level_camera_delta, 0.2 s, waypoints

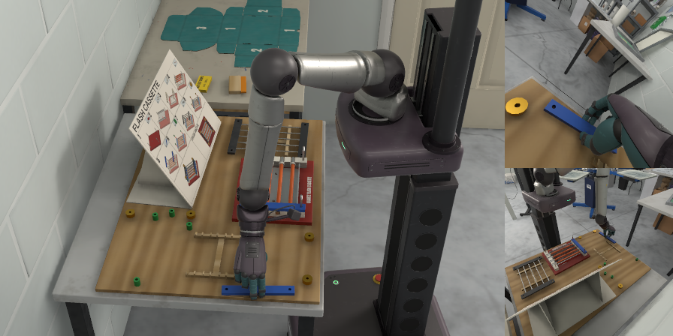R -5 1318 1154, -1 100 0, -4 0 -100, 19, tips 15 31 124, 24 64 126, 6 65 124, -10 40 63, -21 39 57. Base. Camera 1345, -1 63 78, 100 1 0

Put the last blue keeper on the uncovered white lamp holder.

R500480500499501499485t502521493i498486496m500490497r500500497l500500498 B500500500
